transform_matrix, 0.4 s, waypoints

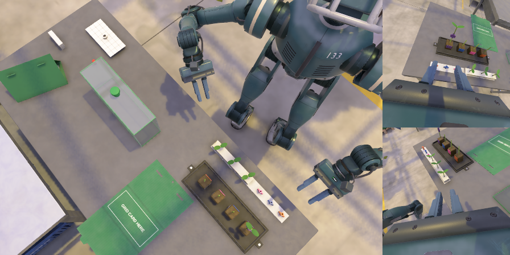R 395 -246 171, 48 60 -64, 79 -62 0, 20. L 512 217 180, 71 -30 -63, -32 -94 9, 42. Base. Camera 778 -52 1160, -25 -16 -95, -53 85 0
right matrix: 0.392 0.788 0.475 0.395 0.506 -0.616 0.604 -0.246 0.768 0.004 -0.640 0.171; gripper: 0.020
left matrix: 0.621 -0.322 0.715 0.512 -0.142 -0.943 -0.302 0.217 0.771 0.086 -0.631 0.180; gripper: 0.042
base: 0.000 0.000 0.000

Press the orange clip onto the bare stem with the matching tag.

right matrix: 0.392 0.789 0.473 0.395 0.509 -0.614 0.603 -0.245 0.766 0.004 -0.642 0.171
left matrix: 0.665 -0.273 0.695 0.573 -0.186 -0.962 -0.201 0.229 0.724 0.004 -0.690 0.061
